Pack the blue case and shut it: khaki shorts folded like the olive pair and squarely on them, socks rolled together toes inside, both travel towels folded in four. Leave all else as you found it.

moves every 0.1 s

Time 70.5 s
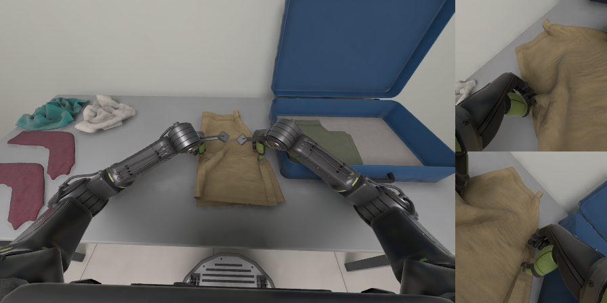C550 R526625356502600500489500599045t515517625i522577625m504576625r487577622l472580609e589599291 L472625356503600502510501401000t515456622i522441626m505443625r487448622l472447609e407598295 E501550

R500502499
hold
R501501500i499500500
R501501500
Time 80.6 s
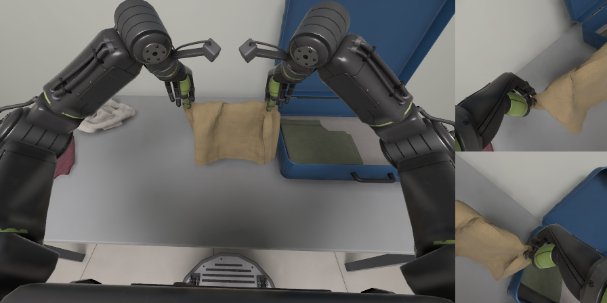C550 R528571355500600500502500600002t520541623i522561627m504557625r487551622l473552609e589562308 L468570356499600500499500400000t517455622i523441626m504443625r487449622l472447609e404558310 E501550

R502496500e500497500 L499495499e500497500
R502490500e500491500 L499490499e499492500
R502483499e500485500 L498483499e499486500
R502477499e499481501 L498478499e500482500
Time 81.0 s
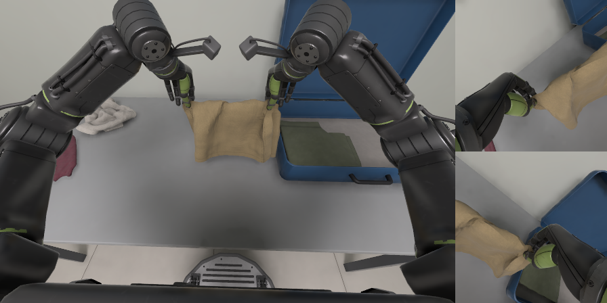C550 R528570355500600500502500600002t520541623i522561627m504557625r487551622l473552609e589562308 L468569355499600500499500400000t517454622i523441626m504443625r487449622l472447609e404558310 E501550

R501477499e499480501 L499477500e501481500
R502479499e499480500 L499478500e500481500
R502478499e500479500 L499478499e499479499
R502478499e500478500 L499478499e499479499
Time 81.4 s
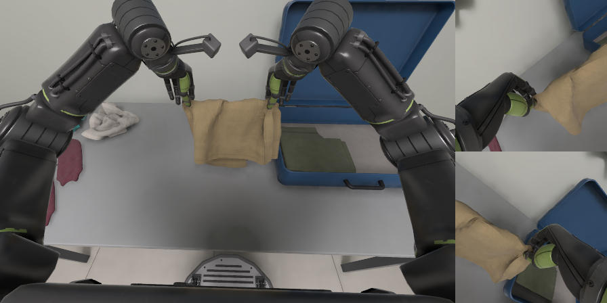C550 R528569355500600500502500600002t520541623i522561627m504557625r487551622l473552609e588562308 L468568355499600500499500400000t517455622i523441626m504443625r487449622l472447609e405558310 E501550

R501476499e500477500 L498476499e499478500
R501479499e500479500 L498478499e499480500
R502483499e500483500 L498482499e499483499
R502482499e500483500 L499483499e499484499
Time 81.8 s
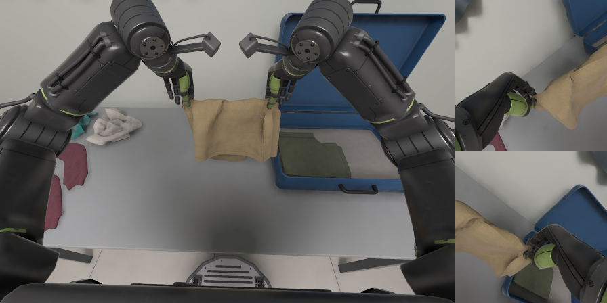C550 R528569355500600500502500600002t520541623i522561627m504557625r487551622l473552609e589561308 L468568355499600500499500400000t517455622i523441626m504443625r487449622l472447609e404558310 E501550

R502480499e500481500 L499481500e500482500
R502482499e500482500 L499481499e500483500
R502483499e500484500 L499482499e500484500
R502483498e500484500 L499483499e499486499
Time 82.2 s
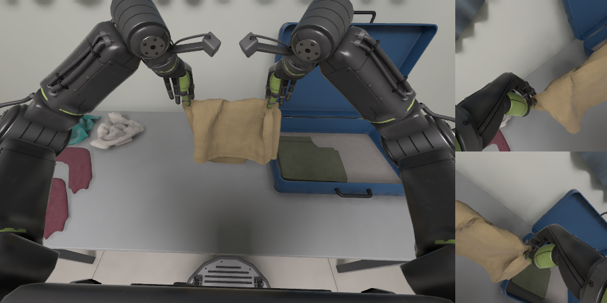C550 R528569355500600500502500600002t520541623i522561627m504557625r487551622l473552609e589560308 L468568355499600500499500400000t517455622i523441626m504443625r487449622l472447609e405557310 E501550

R502481498e500483500 L498482499e499484499
R502482499e500483500 L498482499e499483499
R501487499e501485499 L499486499e498485499
R501493499e501491499 L499493499e498492499
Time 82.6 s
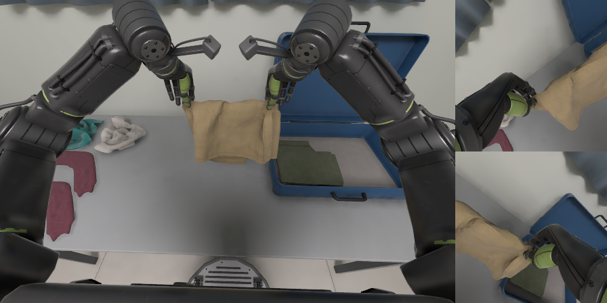C550 R527570355500600501502499600002t520541623i522561627m504557625r487551622l473552609e589562308 L468569355499600500499500400000t517455622i523441626m504443625r487449622l472447609e404558309 E501550

R502498499
R502500499
hold
hold
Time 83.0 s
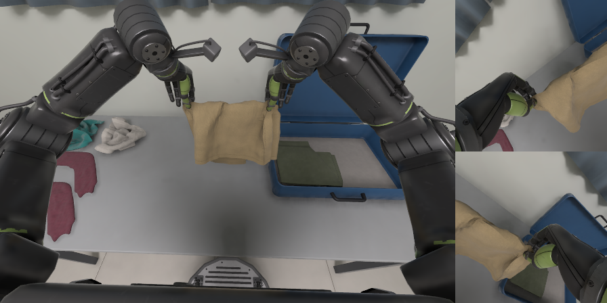C550 R528571355500600500502500600002t520541623i522561627m504557625r487551622l473552609e589561308 L468570355499600500499500400000t517455622i523441626m504443625r487449622l472447609e404558309 E501550

hold
hold
hold
hold
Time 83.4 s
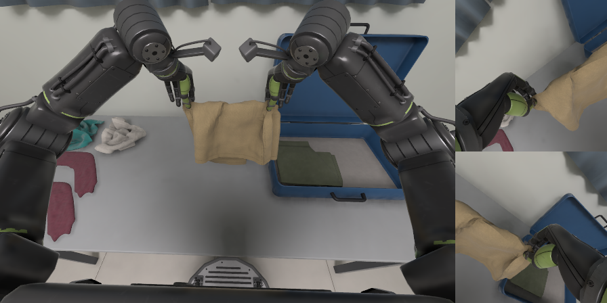C550 R528571355500600500502500600002t520541623i522561627m504557625r487551622l473552609e589561308 L468570355499600500499500400000t517455622i523441626m504443625r487449622l472447609e404558309 E501550

hold
hold
hold
hold
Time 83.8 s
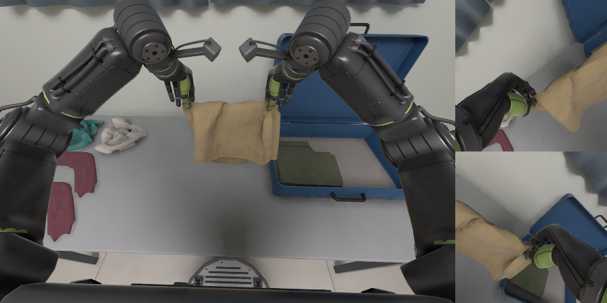C550 R528571355500600500502500600002t520541623i522561627m504557625r487551622l473552609e589561308 L468570355499600500499500400000t517455622i523441626m504443625r487449622l472447609e404558309 E501550

hold
hold
hold
hold
hold
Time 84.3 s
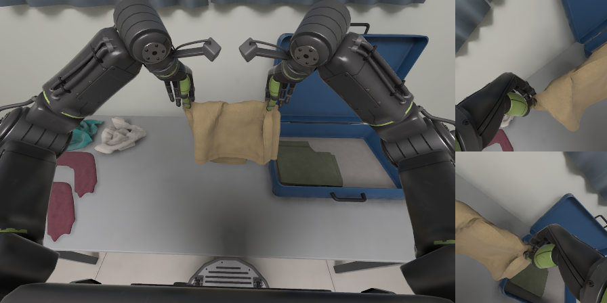C550 R528571355500600500502500600002t520541623i522561627m504557625r487551622l473552609e589561308 L468569355499600500499500400000t517455622i523441626m504443625r487449622l472447609e404558309 E501550

hold
hold
R501495499 L499495499
R501491498e501490500 L500491499e500490501
R500489498e502486500 L501489499e499486500
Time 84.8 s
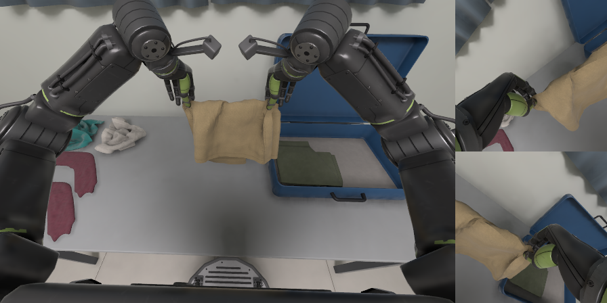C550 R527569354500600500502500600002t520541623i522561627m504557625r487551622l473552609e589560308 L468568355499600500499500400000t517455622i523441626m504443625r487449622l472447609e404556309 E501550

R500490498e502487500 L502490499501500500500e501489500
R501494498 L501493499e500493501
hold
hold
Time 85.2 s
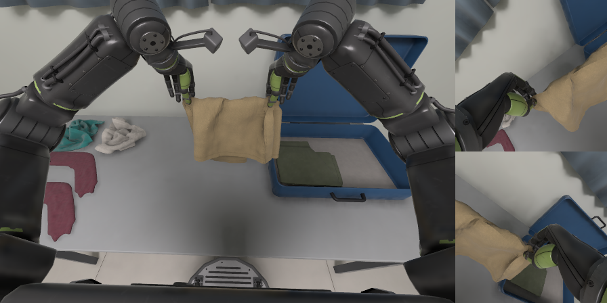C550 R527567354500600500502500600002t520541623i522561627m504557625r487551622l473552609e590557308 L469566355499600500499500400000t517455622i523441626m504443625r487449622l472447609e404553309 E501550

hold
hold
hold
hold
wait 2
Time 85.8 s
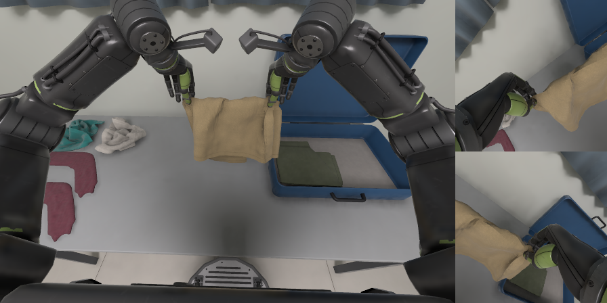C550 R527567354500600500502500600002t520541623i522561627m504557625r487551622l473552609e590557308 L469566355499600500499500400000t517455622i523441626m504443625r487449622l472447609e404553309 E501550

R500498499 B500496500
B501488500
B502479500
B503470500
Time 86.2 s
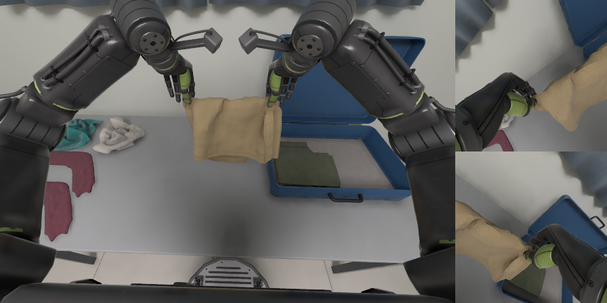C550 R528567354501600501502499600002t520541623i522561627m504557625r487551622l473552609e592557308 L469566355500600500499500400000t517455622i523441626m504443625r487449622l472447609e406553310 E501550

B503462500
B504454500
B504448500
B505444501
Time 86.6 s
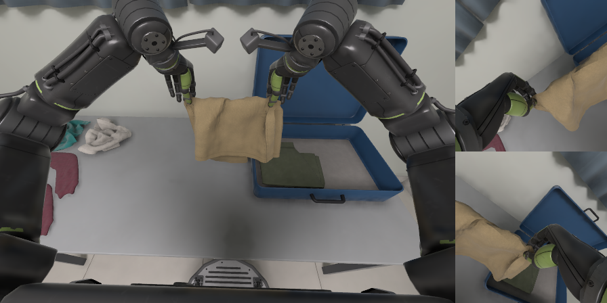C550 R528567354500600500502500600002t520541623i522561627m504557625r487551622l473552609e591557307 L469566355499600500499500400000t517455622i523441626m504443625r487449622l472447609e405553309 E501550

B505441501
B505438500
B505437500
B505437500
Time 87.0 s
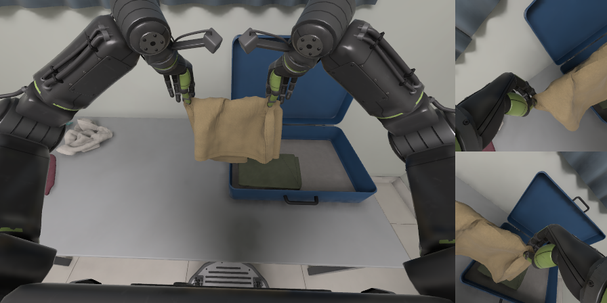C550 R527567354500600500502500600002t520541623i522561627m504557625r487551622l473552609e590557308 L469566355499600500499500400000t517455622i523441626m504443625r487449622l472447609e404553309 E501550

B505439501
B505443500
B505447500
B504452500
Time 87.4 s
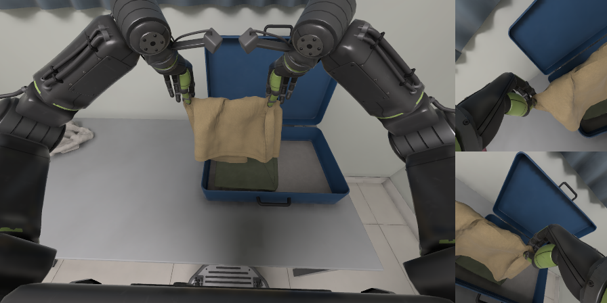C550 R527567354500600501502499600002t520541623i522561627m504557625r487551622l473552609e592557308 L469566355499600500499500400000t517455622i523441626m504443625r487449622l472447609e406553309 E501550

B503460501
B502467500
B502475500
B501484500
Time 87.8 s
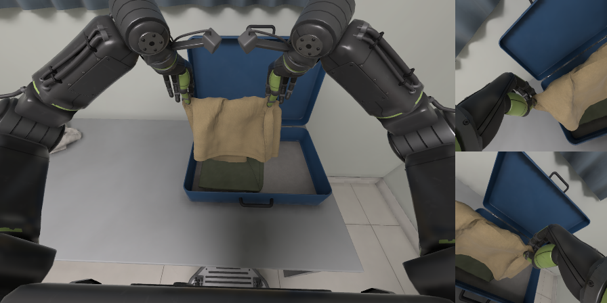C550 R527567354500600500502499600002t520541623i522561627m504557625r487551622l473552609e588556308 L468566355499600500499500400000t517455622i523441626m504443625r487449622l472447609e402553309 E501550

hold
hold
hold
hold
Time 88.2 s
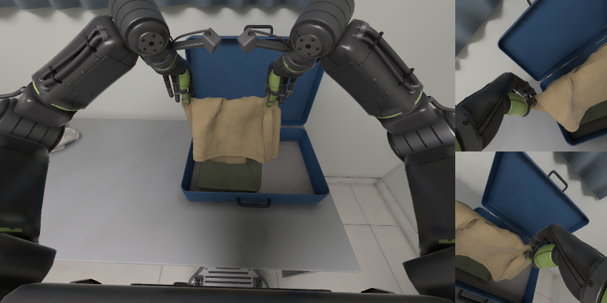C550 R527567354501600501502499600002t520541623i522561627m504557625r487551622l473552609e589556308 L468566355499600500499500400000t517455622i523441626m504443625r487449622l472447609e404553309 E501550

hold
hold
hold
hold
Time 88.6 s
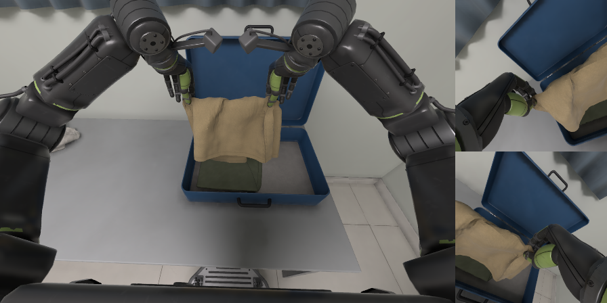C550 R527567354500600500502500600002t520541623i522561627m504557625r487551622l473552609e589557308 L469566355499600500499500400000t517455622i523441626m504443625r487449622l472447609e404553309 E501550

hold
hold
hold
hold
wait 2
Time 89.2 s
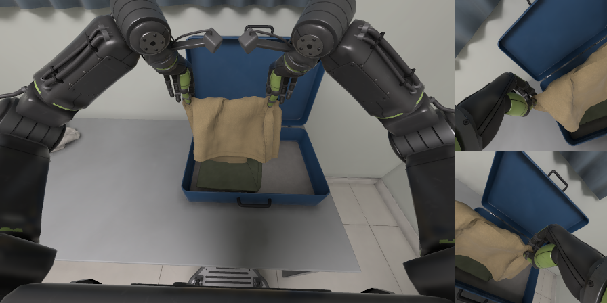C550 R527567354500600500502500600002t520541623i522561627m504557625r487551622l473552609e590557308 L469566355499600500499500400000t517455622i523441626m504443625r487449622l472447609e404553309 E501550

L500499499
R500499499
R500499502 L500499502
R500499507e499495501 L500499507e500496501
R501499514e501490500 L500499514e500491500
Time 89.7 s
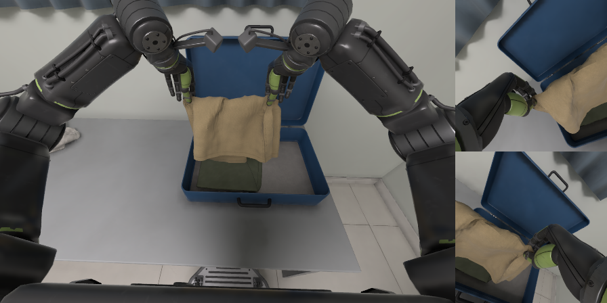C550 R527568357501600500502500600002t520541623i522561627m504557625r487551622l473552609e589556308 L469566358499600500499500400000t517455622i523441626m504443625r487449622l472447609e404552309 E501550

R501499519e499491501 L500499519e502492501
R501500520e496496502 L501500521e506497503
R501501521 L501501522e508499504
R501501521 L501501521
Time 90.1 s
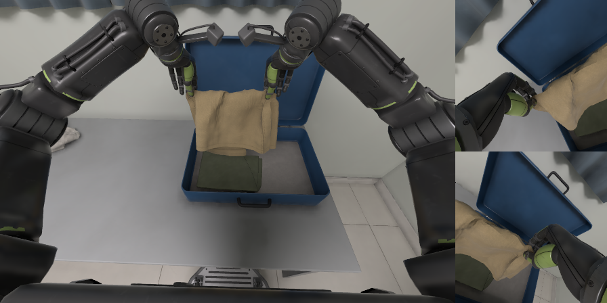C550 R528568365501600500502500600002t520541623i522561627m504557625r487551622l473552609e588553308 L469567366499600500499500400000t517455622i523441626m504443625r487449622l472447609e406550310 E501550

R501501521 L501501521
R501501520 L501502521
R501502520 L500503521
R500502521 L500503521
